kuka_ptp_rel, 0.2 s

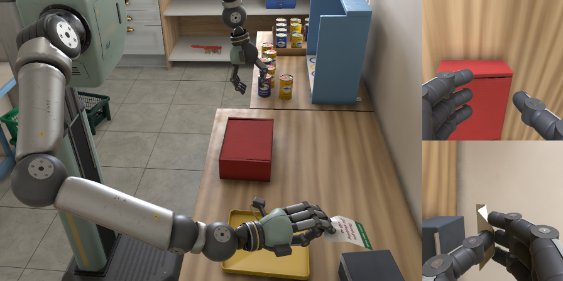R joints 25 67 -50 79 11 20 69, 699 -447 974, 91 39 -14, 13 6 99, 0, tips 0 -7 145, 23 4 146, 0 8 147, -23 3 146. L joints 114 38 -121 119 -58 -4 -14, 521 148 989, 24 -12 -96, 97 -2 24, 44, tips 0 32 145, 23 -30 147, 0 -30 147, -23 -30 147. Torso joints 777. Base. Camera 573 -1073 1642, -13 80 -58, 99 13 -5

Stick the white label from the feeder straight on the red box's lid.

R: PTP_REL {A1 -3.33, A2 2.20, A3 -2.53, A4 13.10, A5 5.48, A6 -11.50, A7 -1.80}
L: PTP_REL {A1 -0.10, A2 -0.13, A3 -0.02, A4 -0.19, A5 0.04, A6 0.02, A7 -0.05}
L: GRIP(43.5)
